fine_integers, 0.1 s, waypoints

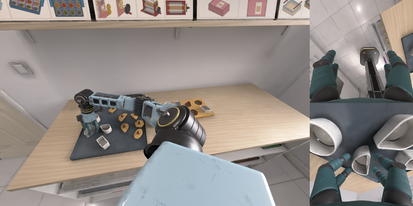R 571 -285 37, 9 26 -96, -94 33 0, 48, tips 18 -32 131, 19 32 131, -19 32 131, -19 -31 132. L 545 191 312, 0 0 -100, 0 -100 0, 112, tips 19 66 131, 19 -66 131, -19 -66 131, -19 66 131. Base. Head -70 42. Camera 83 -79 577, 25 -70 -67, -94 -34 0
57147,-28542,3700,-16817,23664,2344,4783,1846,-3225,13129,1857,3178,13104,-1857,3222,13128,-1857,-3129,13150,54498,19051,31160,-31413,-9,34,11170,1857,6610,13104,1857,-6608,13104,-1857,-6608,13104,-1857,6614,13102,0,0,0,-12258,7333

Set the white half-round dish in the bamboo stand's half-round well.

57099,-28412,3682,-16834,23655,2346,4851,1840,-3224,13150,1857,3254,13137,-1857,3158,13163,-1857,-3168,13155,54509,18980,31155,-31417,-9,17,11170,1857,6610,13105,1857,-6608,13104,-1857,-6608,13104,-1857,6614,13102,15,12,2,-12108,7340
